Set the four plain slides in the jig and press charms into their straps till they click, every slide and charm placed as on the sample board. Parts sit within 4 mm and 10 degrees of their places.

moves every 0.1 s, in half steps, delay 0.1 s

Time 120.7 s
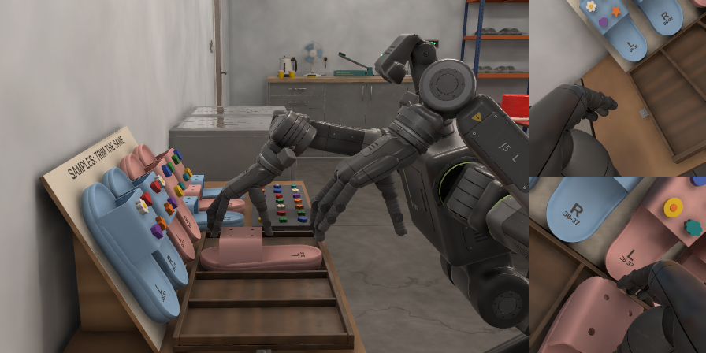C514 R488590500500600500400500497096t515492624i521602625m504602625r487603622l473600604e516551580 L534563425500600500600500503096t515512623i521394624m504394625r487393622l472396602e606567394

R496458576e503478566
R495478600e503494590
R496494612e507508603
R496500614e512516605
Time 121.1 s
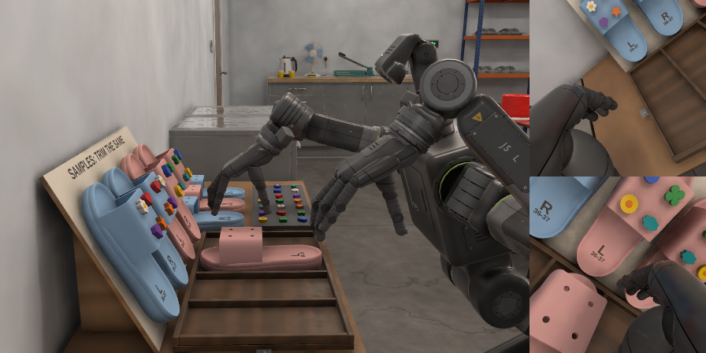C514 R487582513499600500400500497096t515492624i521602625m504602625r487603622l473600604e516547593 L534563425500600500600500502096t515512623i521394624m504394625r487393622l472396602e606567394

R494498612e521514602
R494496612e529512600
R492498614e537514603
R490500614500498498500
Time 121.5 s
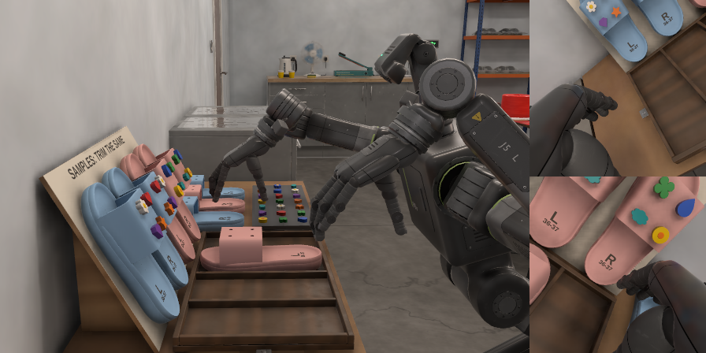C514 R486582537499600500400499497096t515492624i521602625m504602625r487603622l473600604e520550616 L534563425500600500600500502096t515512623i521394624m504394625r487393622l472396602e606567394

R486498611
R484498613
R482498611
R480498611e557514570
